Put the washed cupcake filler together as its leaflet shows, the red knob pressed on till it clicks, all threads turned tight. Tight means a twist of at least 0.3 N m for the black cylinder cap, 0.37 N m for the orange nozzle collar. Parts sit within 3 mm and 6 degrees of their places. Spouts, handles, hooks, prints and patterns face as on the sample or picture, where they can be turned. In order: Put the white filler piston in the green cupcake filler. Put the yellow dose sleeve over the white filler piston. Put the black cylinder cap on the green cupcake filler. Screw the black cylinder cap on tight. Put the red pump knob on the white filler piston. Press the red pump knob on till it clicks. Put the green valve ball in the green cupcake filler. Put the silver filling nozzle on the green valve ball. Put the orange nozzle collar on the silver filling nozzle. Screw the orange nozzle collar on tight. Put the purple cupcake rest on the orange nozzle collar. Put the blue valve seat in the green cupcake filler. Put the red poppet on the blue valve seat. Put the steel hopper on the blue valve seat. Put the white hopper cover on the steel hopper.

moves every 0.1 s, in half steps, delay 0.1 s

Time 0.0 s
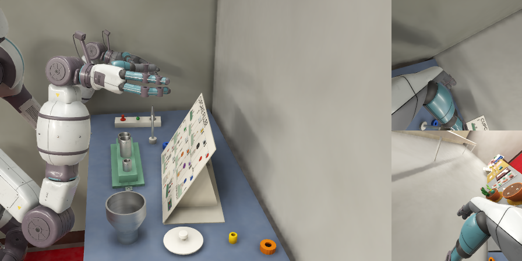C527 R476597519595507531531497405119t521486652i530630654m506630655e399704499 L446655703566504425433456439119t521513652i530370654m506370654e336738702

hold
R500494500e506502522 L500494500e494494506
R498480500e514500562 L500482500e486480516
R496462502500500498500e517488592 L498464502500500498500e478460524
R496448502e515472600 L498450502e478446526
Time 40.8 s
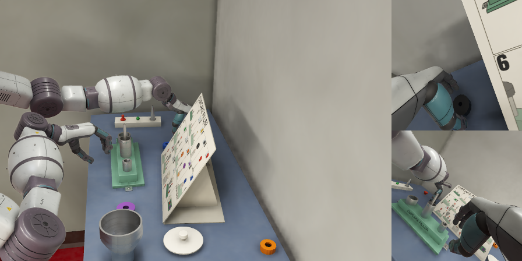C527 R418689575540589521579455542042t521527653i534589655m509590655e411671442 L495720669499600499411499454075t521489653i533395654m509394654e367655614

L498520499
hold
hold
hold
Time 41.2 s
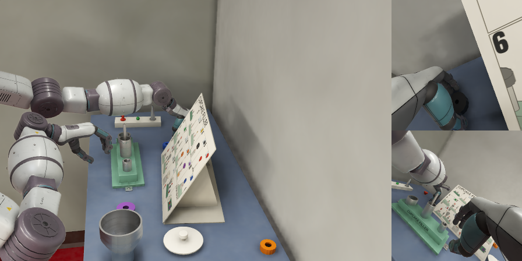C527 R418689575540589521579455542042t521527653i534589655m509590655e411671442 L494724668500600500411499454075t521489653i533395654m509394654e367655613

Lt500498500i500502500m500502500
Lt500494500i500505500m500505500
Li500505500
Lt500495500i500505500m500505500
Lt500496500i500505500m500505500
Lt500496500i500505500m501505500
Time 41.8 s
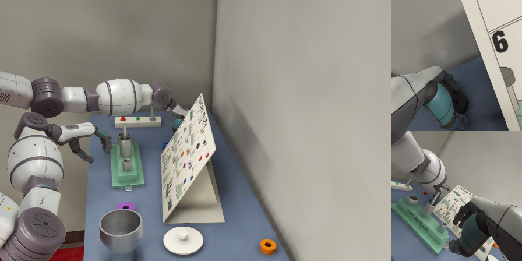C527 R418689575540589521579455542042t521527653i534589655m509590655e411671442 L494724668500600500411499454062t522483653i533401654m509401654e367655613

Li500505500m501505500
Lt500496500i500505500m500505500
Lt500496500i500505500m500505500
Lt500501500i500499500m500505500
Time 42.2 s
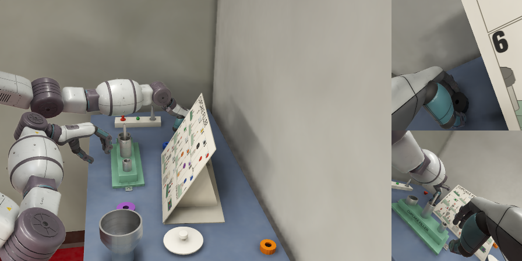C527 R418689575540589521579455542042t521527653i534589655m509590655e411671442 L494724668500600500411499454054t521480653i533406654m509406654e367655613

Lt500496500i500501500m500501500
Lt501487498i500505499m500504498
Lt501478497i499510499m499507498
Lt501479496m499509497
L500496500t501479496i499512498m500511497
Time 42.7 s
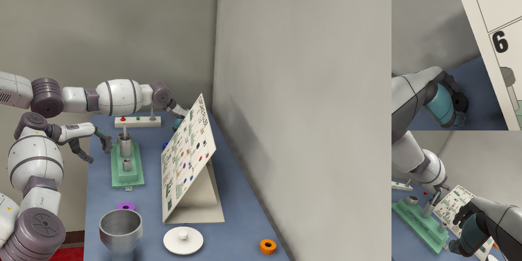C527 R418690575540589521579455542042t521527653i534589655m509590655e411671442 L494724668500600500411499454051t521478653i534407655m509407654e367655613

L498476499501500496500
L497452497505498491500
L490430493509498484500
L479418485511498476500
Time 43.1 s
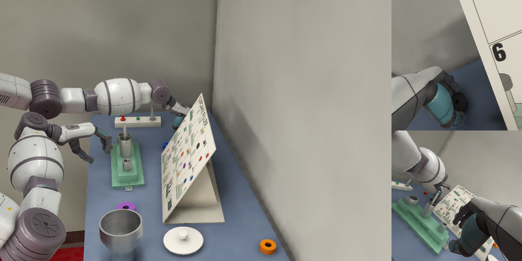C527 R419690575539589521579455542042t521527653i534589655m509590655e411671442 L494715668505600503412506453050t521478653i534408654m509407654e361662615

L467412478514498473500
L454408465515498471500
L444410456513498472500
L434416449509498476500
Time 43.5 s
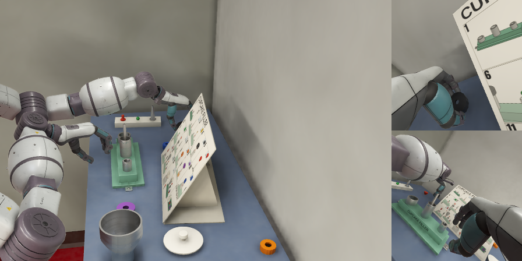C527 R418690575539589521579455542042t521527653i534589655m509590655e411671442 L488699664522597512415525453050t521478653i534408654m509407654e342677619

L428428443508498481500e415550510
L424436440506498487500
L423444437502498494500
L421448436498498501500
